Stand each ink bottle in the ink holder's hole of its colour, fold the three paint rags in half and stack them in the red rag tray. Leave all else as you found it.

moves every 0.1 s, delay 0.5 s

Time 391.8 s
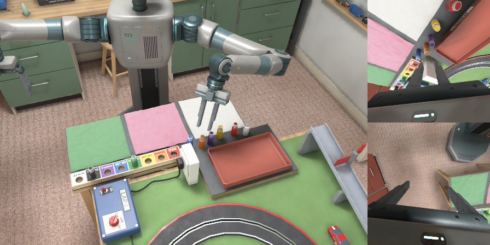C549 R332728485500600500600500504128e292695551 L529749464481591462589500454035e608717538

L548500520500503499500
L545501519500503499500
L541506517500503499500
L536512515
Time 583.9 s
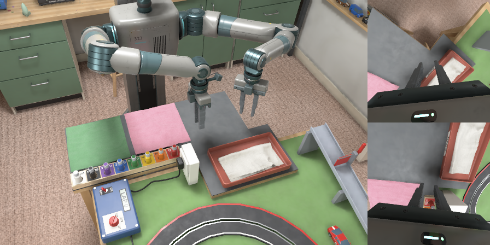C549 R516754471504599487532486406034e432665467 L568754489503599490587492452038e616705562

R443503487503500501500e445507495 L446503488503518501500
R442503487504500501500e445507498 L446503488503518501500
R443503487504500502500 L446503488502518500500
R443503487 L447503488502518500500
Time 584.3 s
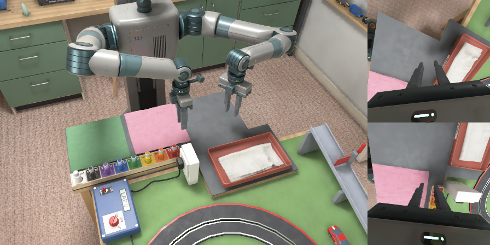C549 R498755469503600491533490406034e414666463 L551755488502600493575494434035e610705549

R443504487503500502500 L447503488502518500497e465500460
R444505487503500501500 L448506489502518500497e462501461
R446509488503500501500 L450510489502518500500e464502465
R455519490502500501500 L458519491501515500500e470511472
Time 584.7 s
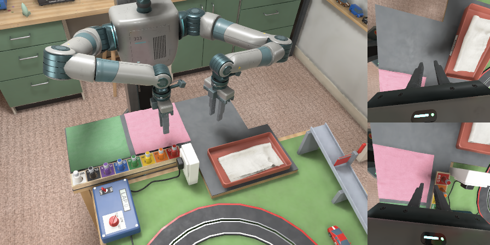C549 R479756464502600495533494406034e396667462 L534757483501600496560496420035e601705535

R466528493 L468527493501510501500
R481532496501500501500 L482532497
R491530499 L492530499500502501500
R498522500e503509495 L498523500
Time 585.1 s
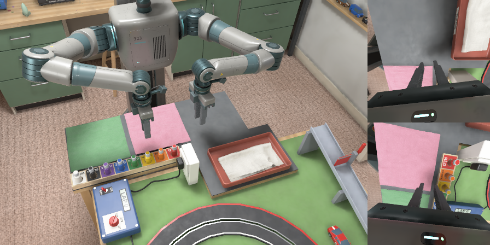C549 R461758460501600498533498406034e377672463 L517759479501600499542499409032e589705522

R500515502e504505496 L500516501
R500507501e505503497
hold
hold
